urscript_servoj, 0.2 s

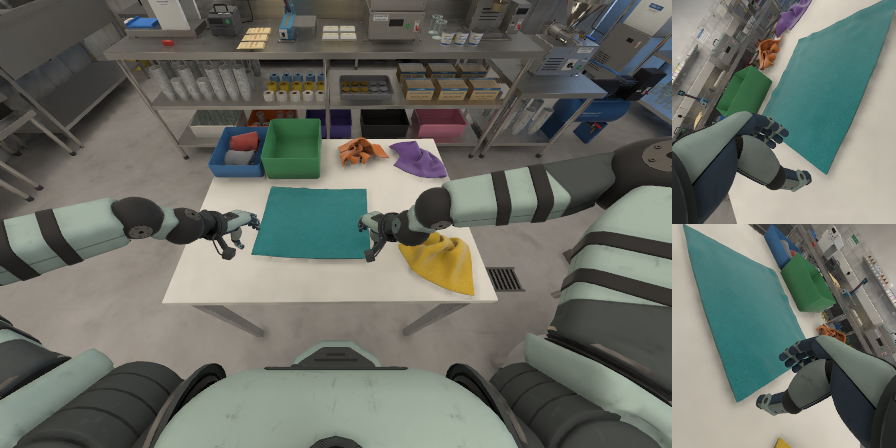R joints 118 34 54 130 44 27 -29, 438 -89 876, 0 0 -100, 90 43 0, 54, tips 12 6 104, 18 73 105, 3 73 105, -10 73 102. L joints 129 67 39 128 38 16 -63, 442 241 877, 0 0 -100, -91 42 0, 54, tips 12 -6 104, 17 -73 105, 3 -73 105, -10 -73 102. Torso joints 690. Base. Head 0 56. Camera 125 1 1411, 56 0 -83, 0 -100 0
servoj([2.0564, 0.5885, 0.9402, 2.2605, 0.7614, 0.4771, -0.5021]) # right
rq_move(84) # right
set_thumb([0.012, 0.006, 0.104]) # right
set_index([0.018, 0.073, 0.105]) # right
set_middle([0.003, 0.073, 0.105]) # right
set_ring([-0.010, 0.073, 0.102]) # right
servoj([2.2509, 1.1650, 0.6889, 2.2414, 0.6609, 0.2723, -1.0952]) # left
rq_move(85) # left
set_thumb([0.012, -0.006, 0.104]) # left
set_index([0.017, -0.073, 0.105]) # left
set_middle([0.003, -0.073, 0.105]) # left
set_ring([-0.010, -0.073, 0.102]) # left
set_torso([0.690])
set_base([0.000, 0.000, 0.0000])
set_head([0.0000, 0.9778])

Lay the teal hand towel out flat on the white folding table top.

servoj([2.0525, 0.5912, 0.9386, 2.2569, 0.7534, 0.4748, -0.5189]) # right
rq_move(82) # right
set_thumb([0.013, 0.006, 0.104]) # right
set_middle([0.004, 0.073, 0.105]) # right
servoj([2.2478, 1.1647, 0.6882, 2.2373, 0.6555, 0.2660, -1.1065]) # left
set_base([0.000, 0.000, 0.0002])
